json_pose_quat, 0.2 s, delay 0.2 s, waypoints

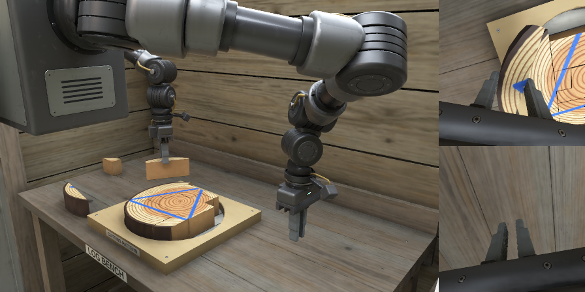R 429 -362 109, 0 0 -100, -100 1 0, 14. L 504 199 150, -1 1 -100, -51 -86 0, 40. Base. Camera -260 -764 556, 70 65 -29, 68 -74 -1
{"right": {"position": [0.429, -0.362, 0.109], "rotation": [0.000, -0.702, 0.712, 0.000], "gripper": 0.014}, "left": {"position": [0.504, 0.199, 0.150], "rotation": [0.002, -0.965, 0.262, 0.003], "gripper": 0.040}, "base": [0.000, 0.000, 0.000]}

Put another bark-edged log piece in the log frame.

{"right": {"rotation": [0.000, -0.705, 0.709, 0.001]}, "left": {"position": [0.541, 0.084, 0.151], "rotation": [-0.002, -0.792, 0.611, -0.001], "gripper": 0.030}}
